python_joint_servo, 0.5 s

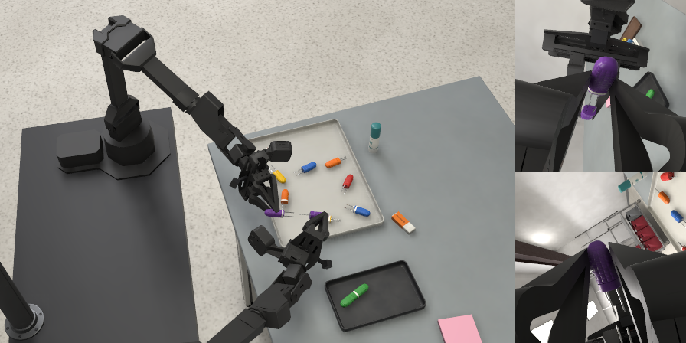R joints 45 23 96 154 26 129, 476 9 205, 55 83 -8, -27 9 -96, 17. L joints 45 5 113 125 28 -35, 383 35 227, 37 -91 -18, -19 11 -98, 17. Camera 262 -794 1433, 6 61 -79, 99 -16 -4
right.servo_j([0.794, 0.395, 1.674, 2.687, 0.460, 2.248])
right.gripper.move(0.017)
left.servo_j([0.785, 0.091, 1.968, 2.176, 0.493, -0.607])
left.gripper.move(0.017)

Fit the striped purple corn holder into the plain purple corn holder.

right.gripper.move(0.012)
left.servo_j([0.729, 0.157, 1.923, 2.127, 0.584, -0.607])
left.gripper.move(0.012)
